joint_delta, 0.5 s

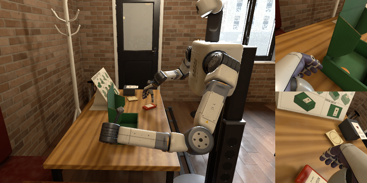R joints -4 57 -25 138 9 -100 92, 366 -327 895, 0 0 -100, 70 -72 0, 81, tips 15 -1 125, 21 95 126, 3 95 126, -13 95 122, -27 94 108. L joints 28 37 -16 76 92 -82 -12, 531 236 918, -43 -58 -69, -83 55 6, 81, tips 15 1 124, 21 -95 126, 4 -95 125, -13 -96 122, -27 -93 108. Torso joints 760. Base. Camera 418 993 1413, 2 -94 -33, -100 -2 0

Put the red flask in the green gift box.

R447531554487519503559501t500500500i500501500m500501500r500500500l499502499 L500500499499499500499501t500500500i500500500m500500500r500500500l499497499 B500500500
